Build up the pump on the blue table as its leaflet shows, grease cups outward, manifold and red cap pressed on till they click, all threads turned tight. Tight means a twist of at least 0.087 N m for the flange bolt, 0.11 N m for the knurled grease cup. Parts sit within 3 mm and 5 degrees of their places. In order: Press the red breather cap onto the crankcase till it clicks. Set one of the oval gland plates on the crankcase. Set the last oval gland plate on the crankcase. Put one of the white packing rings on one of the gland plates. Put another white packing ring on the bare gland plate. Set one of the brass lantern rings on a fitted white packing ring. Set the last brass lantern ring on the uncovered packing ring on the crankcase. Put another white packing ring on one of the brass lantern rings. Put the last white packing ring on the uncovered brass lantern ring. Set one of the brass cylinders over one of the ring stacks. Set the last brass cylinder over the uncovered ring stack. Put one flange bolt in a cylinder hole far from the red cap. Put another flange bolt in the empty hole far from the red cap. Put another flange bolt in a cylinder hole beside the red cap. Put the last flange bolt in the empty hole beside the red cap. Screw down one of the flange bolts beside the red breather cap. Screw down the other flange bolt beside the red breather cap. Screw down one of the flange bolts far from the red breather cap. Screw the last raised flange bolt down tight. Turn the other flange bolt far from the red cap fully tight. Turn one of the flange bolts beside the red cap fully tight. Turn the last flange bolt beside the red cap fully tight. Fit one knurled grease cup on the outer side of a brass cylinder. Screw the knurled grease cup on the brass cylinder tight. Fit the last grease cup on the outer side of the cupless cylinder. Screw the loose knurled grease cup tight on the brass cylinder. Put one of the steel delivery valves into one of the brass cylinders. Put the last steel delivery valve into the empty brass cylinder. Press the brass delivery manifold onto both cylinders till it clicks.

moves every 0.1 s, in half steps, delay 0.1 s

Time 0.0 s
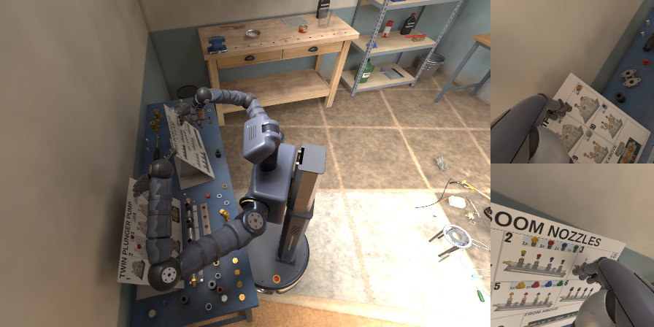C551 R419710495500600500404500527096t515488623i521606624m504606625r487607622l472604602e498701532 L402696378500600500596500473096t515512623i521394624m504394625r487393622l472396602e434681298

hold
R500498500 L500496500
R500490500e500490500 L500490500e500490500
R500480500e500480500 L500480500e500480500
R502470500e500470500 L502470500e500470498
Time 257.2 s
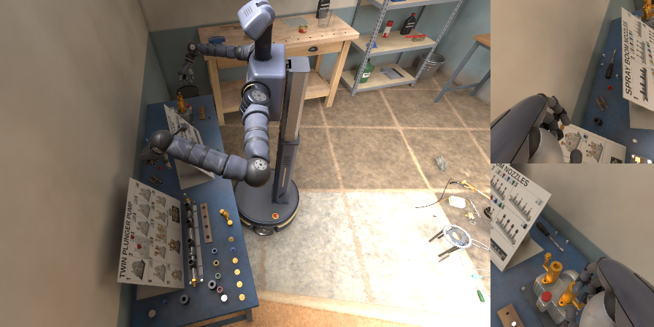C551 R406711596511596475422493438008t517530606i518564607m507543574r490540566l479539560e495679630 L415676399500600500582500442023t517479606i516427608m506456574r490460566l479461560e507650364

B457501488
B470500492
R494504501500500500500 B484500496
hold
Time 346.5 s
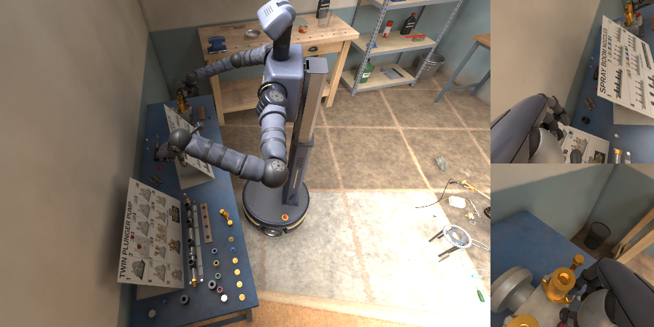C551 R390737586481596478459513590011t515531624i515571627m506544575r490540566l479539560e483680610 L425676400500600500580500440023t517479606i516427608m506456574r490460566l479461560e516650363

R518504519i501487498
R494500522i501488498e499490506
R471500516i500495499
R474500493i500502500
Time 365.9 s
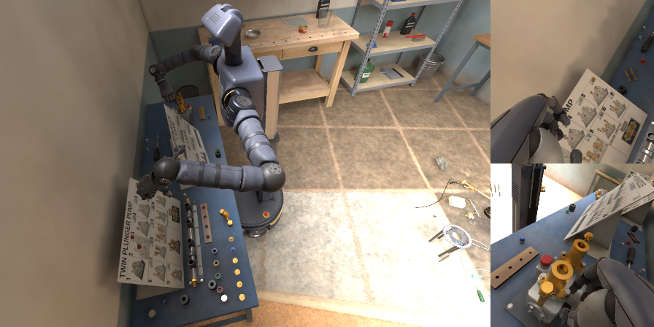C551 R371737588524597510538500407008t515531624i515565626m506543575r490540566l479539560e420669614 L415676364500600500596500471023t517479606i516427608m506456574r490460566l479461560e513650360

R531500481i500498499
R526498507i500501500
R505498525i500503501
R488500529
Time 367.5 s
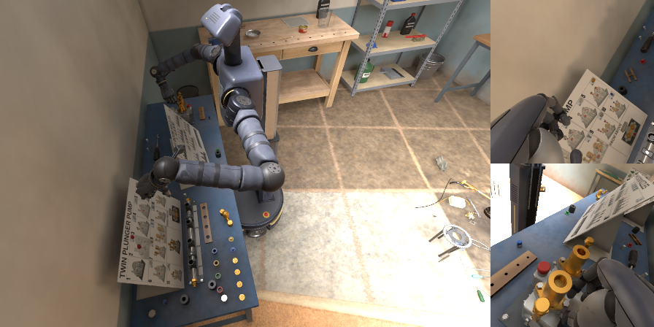C551 R375737585524597510538500407006t515531624i516562625m506544575r490540566l479539560e423668616 L415676364500600500596500471023t517479606i516427608m506456574r490460566l479461560e513650360

R488500529
R479502519
R477502499i500491499
R482504481i501487498
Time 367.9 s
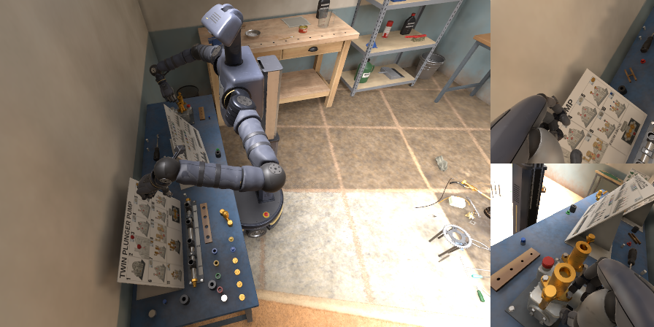C551 R373737588524597510538500407011t515531624i515571627m506544575r490540566l479539560e421669614 L416676363500600500596500471023t517479606i516427608m506456574r490460566l479461560e514650360

R507502476i501489498
R529500482i500497499
R526498507i500502500
R507498525
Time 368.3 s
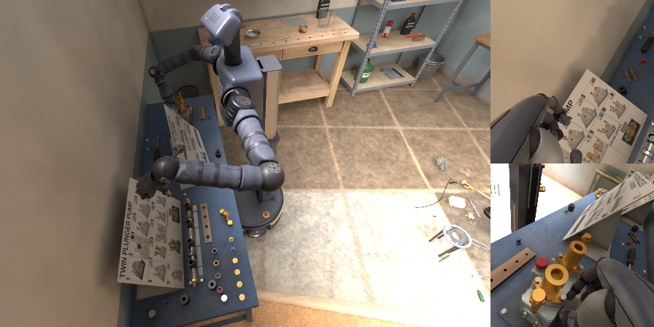C551 R375737585524597511538501408005t515531624i516559625m506544575r490540566l479539560e423668616 L415676364500600500596500471023t517479606i516427608m506456574r490460566l479461560e513650360

R488500529i500502500
R477502519
R475502499i500492499
R481502479i501488498
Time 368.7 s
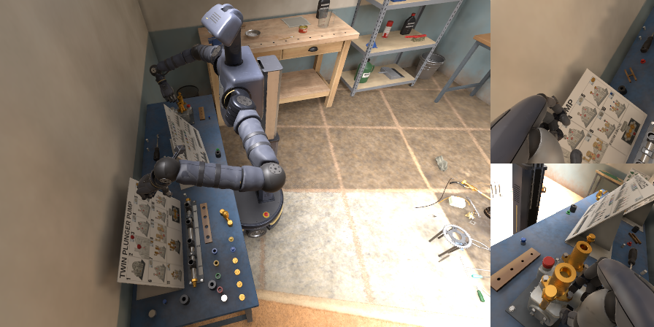C551 R373737589524597510538500407011t515531624i515572627m506544575r490540566l479539560e421669614 L416676363500600500596500471023t517479606i516427608m506456574r490460566l479461560e514650360

R507502476i501489498e503494504
R529500484i500497499e516486517
R526498507i500501500
R507498525
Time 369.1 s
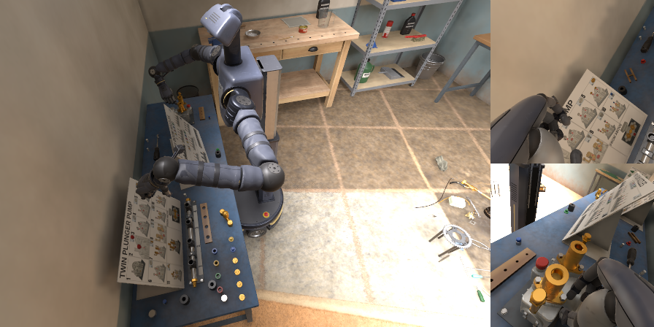C551 R375737585524597511538501408006t515531624i516560625m506544575r490540566l479539560e423667616 L415676364500600500596500471023t517479606i516427608m506456574r490460566l479461560e513650360

R488500529i500502501
R477502519
R475502499i500492499
R481504479i501487498
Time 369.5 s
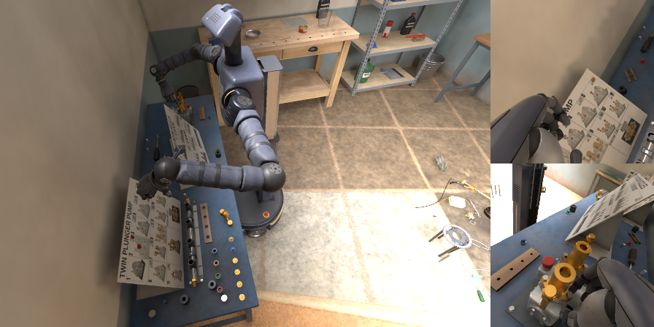C551 R373737589524597510538500407011t515531624i515572627m506544575r490540566l479539560e421668614 L416676363500600500596500471023t517479606i516427608m506456574r490460566l479461560e514650360

R507502476i501489498
R529500484i500497499
R526498507i500502500
R507498525
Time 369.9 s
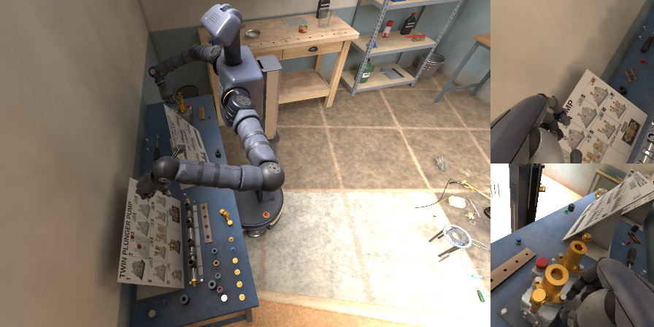C551 R375737585524597511538501408006t515531624i516560625m506544575r490540566l479539560e423668616 L415676364500600500596500471023t517479606i516427608m506456574r490460566l479461560e513650360

R488500529i500502500
R477502519
R475502499i500492499
R483502479i501487498
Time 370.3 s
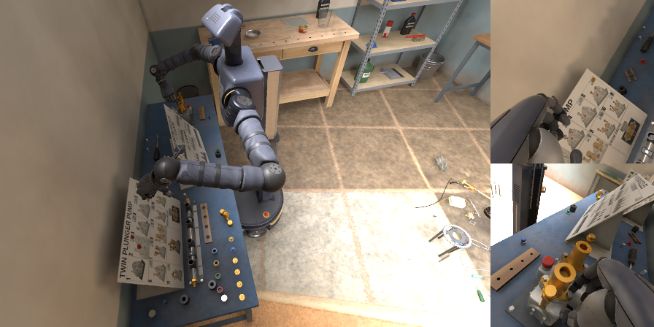C551 R372737589524597510538500407011t515531624i514572627m506544575r490540566l479539560e421669614 L416676363500600500596500471023t517479606i516427608m506456574r490460566l479461560e514650360

R507500476i501489498
R529500484i500497499
R526498507i500502500
R507500525
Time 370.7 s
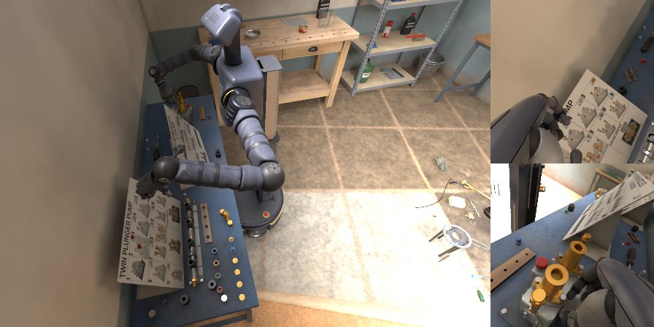C551 R375737585524597511538501408006t515531624i516560625m506544575r490540566l479539560e423668616 L415676364500600500596500471023t517479606i516427608m506456574r490460566l479461560e513650360

R487500527
R477502519
R475502499i500492499
R481502479i501488498
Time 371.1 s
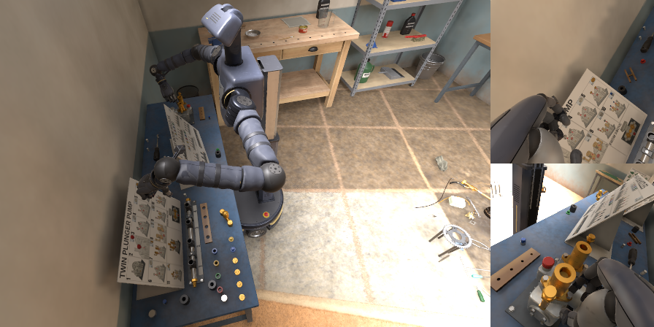C551 R373737589524597510538500407011t515531624i515572627m506544575r490540566l479539560e421669614 L416676363500600500596500471023t517479606i516427608m506456574r490460566l479461560e514650360

R507502476i501489498
R529500484i500498500
R526498507i500501500
R505498525i500503501
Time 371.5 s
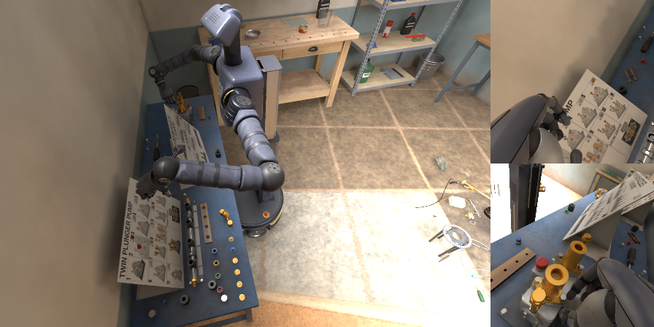C551 R375737585524596511538501408006t515531624i516560625m506544575r490540566l479539560e423668616 L415676364500600500596500471023t517479606i516427608m506456574r490460566l479461560e513650360

R487500527
R477502519e483498489
R475502499i500492498
R482504481i501488497
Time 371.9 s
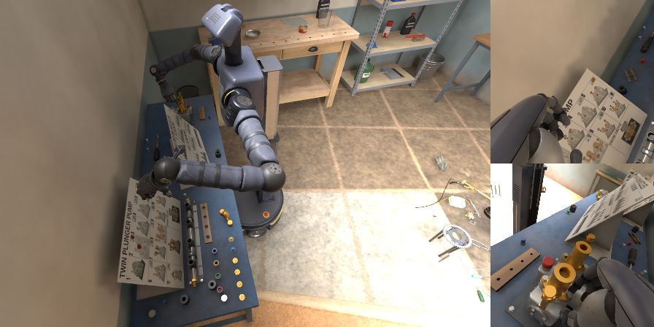C551 R372737589524597510538500407011t515531624i515571627m506544575r490540566l479539560e421668614 L416676363500600500596500471023t517479606i516427608m506456574r490460566l479461560e514650360

R509502476i501490497
R530500479i500498500
R529498492i499501501
R512498498i499503501
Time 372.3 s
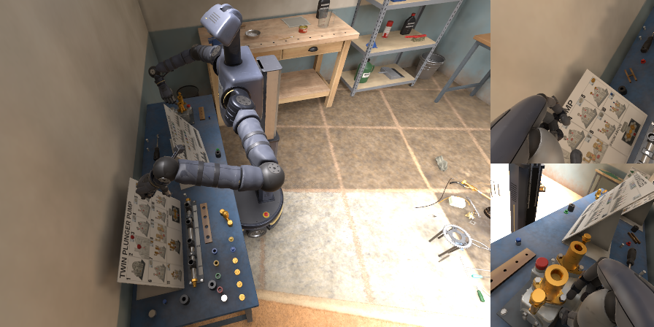C551 R375737585524597511538501407006t515531624i516560625m506544575r490540566l479539560e423668616 L415676364500600500596500471023t517479606i516427608m506456574r490460566l479461560e513650360

hold
Ri500501500
hold
hold
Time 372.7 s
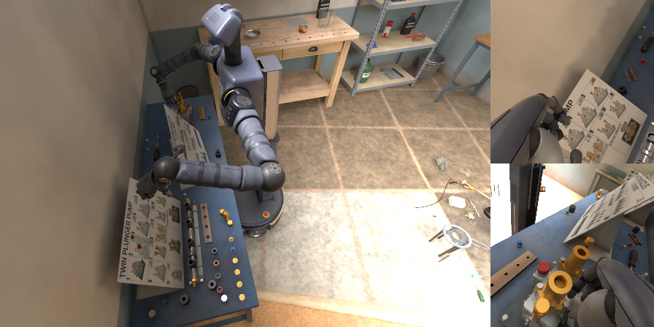C551 R375737584524597510538501407007t515531624i515562625m506544575r490540566l479539560e423668616 L415676364500600500596500471023t517479606i516427608m506456574r490460566l479461560e513650360

R499500516
R494500530
R486502530
R479502519
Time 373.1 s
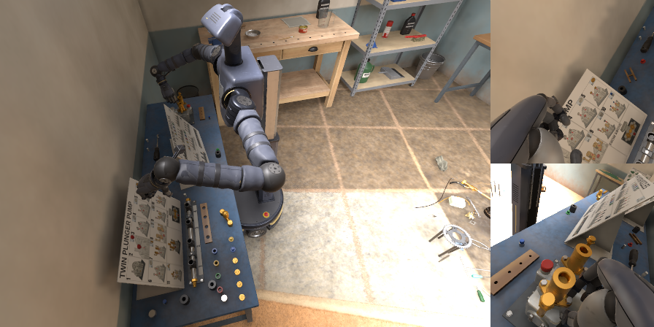C551 R375737588524597510538500408009t515531624i515568626m506544575r490540566l479539560e423668616 L416676364500600500596500471023t517479606i516427608m506456574r490460566l479461560e513650360

R477502499i501491499
R481502479i501487498
R507502476i501489498
R529500484i500497499
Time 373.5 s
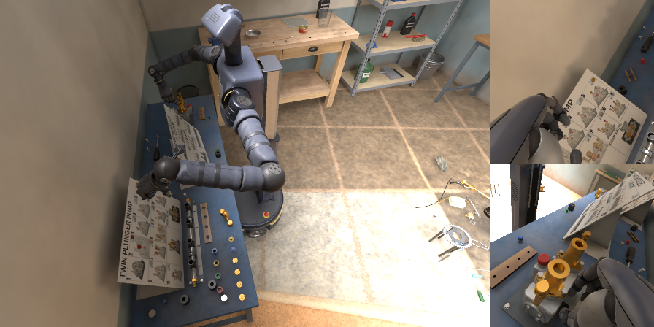C551 R371737586524597510538500407006t515531624i516561625m506544575r490540566l479539560e421669614 L415676364500600500596500471023t517479606i516427608m506456574r490460566l479461560e513650360

R526498507i500502500
R507498525
R488500529i500502500
R477502519
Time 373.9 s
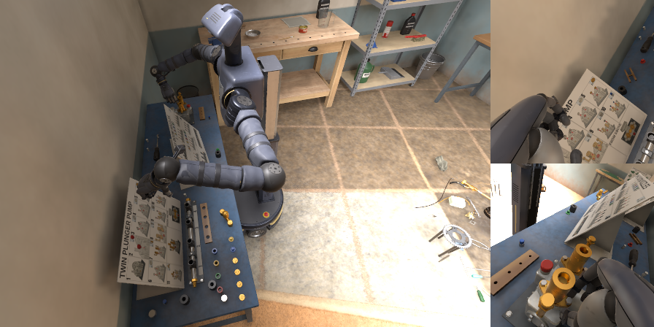C551 R375737588524597510538500407009t515531624i515567626m506544575r490540566l479539560e423668616 L416676364500600500596500471023t517479606i516427608m506456574r490460566l479461560e513650360

R475502499i500492499
R481504479i501488498
R507502476i501489498
R529498484i500497499
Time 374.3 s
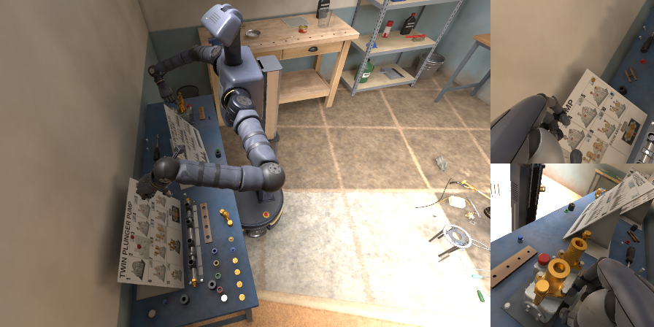C551 R371738586524597510538500407006t515531624i515562625m506543575r490540566l479539560e421669614 L415676364500600500596500471023t517479606i516427608m506456574r490460566l479461560e513650360

R526498507i500501500
R507498525i500503501
R487500527
R477502519i500498500
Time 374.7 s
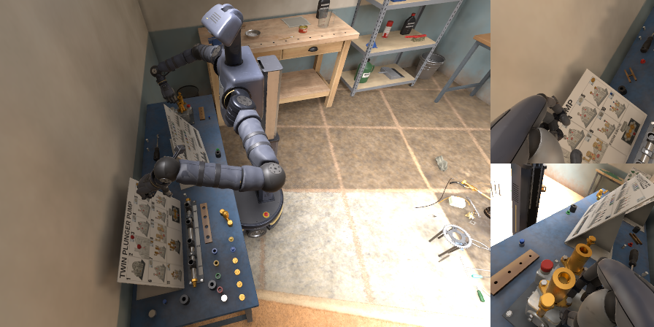C551 R375737588524597510538500407009t515531624i515567626m506544575r490540566l479539560e423669616 L416676364500600500596500471023t517479606i516427608m506456574r490460566l479461560e513650360

R475504499i500492499
R482504481i501488498e483500487
R507502476i501490498
R529498484i500498499
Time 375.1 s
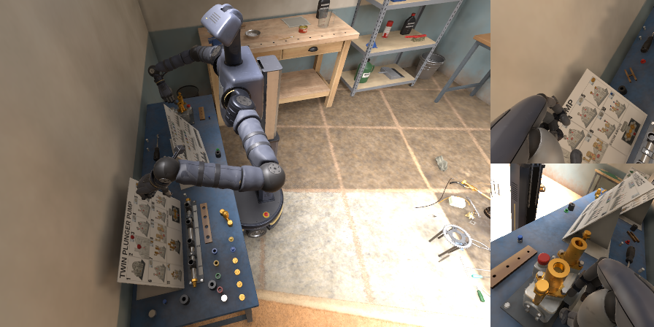C551 R371738586524597510538500407006t515531624i516562626m506544575r490540566l479539560e421669614 L415676364500600500596500471023t517479606i516427608m506456574r490460566l479461560e513650360

R528498506i500501500
R507498525i500503500
R487500527
R477502519
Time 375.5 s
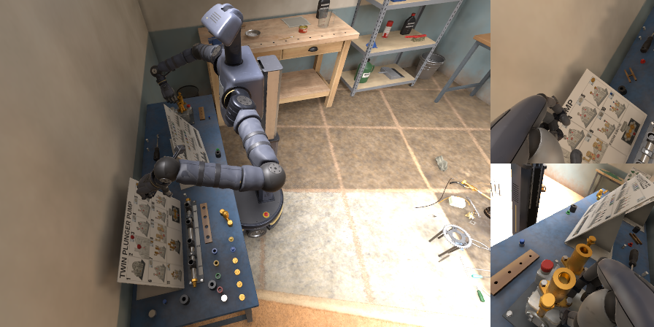C551 R375737588524597510538500407009t515531624i515567626m506544575r490540566l479539560e423668616 L416676364500600500596500471023t517479606i516427608m506456574r490460566l479461560e514650360

R475502499i500492499
R481502479i501487498
R507500476i501489498
R529500484i500497500
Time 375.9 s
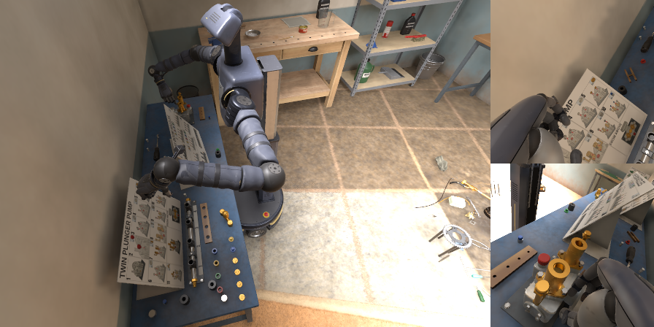C551 R371737586524597510538500407006t515531624i516561625m506543575r490540566l479539560e421669614 L415676364500600500596500471023t517479606i516427608m506456574r490460566l479461560e514650360

R526498507i500502501
R507500525
R487500527
R477502519
